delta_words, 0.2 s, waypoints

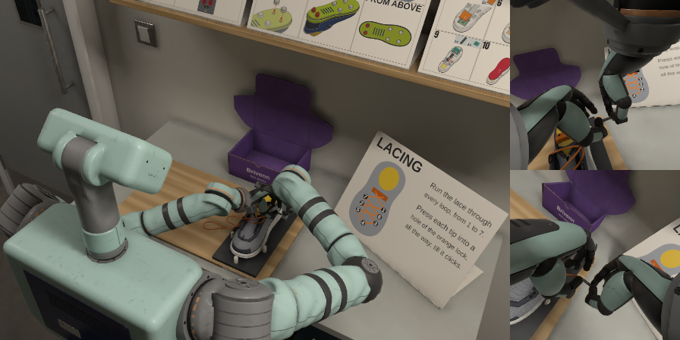R 86 1006 966, -23 97 -10, 50 20 84, 0, tips 14 33 90, 16 44 92, 5 38 53. L 66 996 982, 61 79 -7, -41 24 -88, 3, tips 15 -28 91, 15 -51 92, 6 -37 62. Base. Camera 1150, 0 65 76, 100 0 0

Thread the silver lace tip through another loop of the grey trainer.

R down 1t500505498i501495497m500499501 L left 1 away 1 tipaway 0 open 1t500501500i500500500m500500499 B500499501
